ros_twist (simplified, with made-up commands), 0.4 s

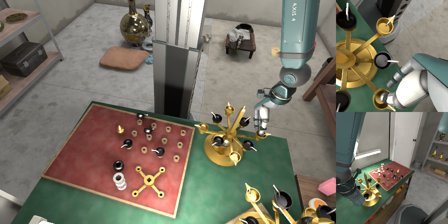R 352 456 131, 57 18 -80, -76 -24 -60, 6, tips 15 32 125, 15 62 126, 7 44 73. Base. Camera 844 251 700, -61 -19 -77, -33 94 3

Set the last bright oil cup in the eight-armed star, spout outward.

twist: {linear: {x: -0.001, y: 0.000, z: 0.060}, angular: {x: 0.00, y: 0.00, z: 0.00}}
gripper: {position: 0.005}
thumb: {thumb_x: 0.000, thumb_y: 0.000, thumb_z: 0.000}
index: {index_x: 0.000, index_y: 0.000, index_z: 0.000}
middle: {middle_x: 0.000, middle_y: 0.000, middle_z: 0.002}
cmd_vel: {linear: {x: 0.000, y: 0.000}, angular: {z: 0.000}}
